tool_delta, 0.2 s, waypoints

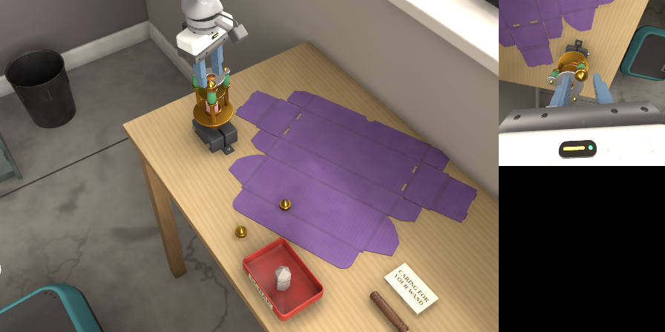R -86 699 794, 0 100 1, -61 1 -79, 36. Camera 926, -1 78 62, 100 1 0

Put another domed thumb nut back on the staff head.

R519503471500500481500
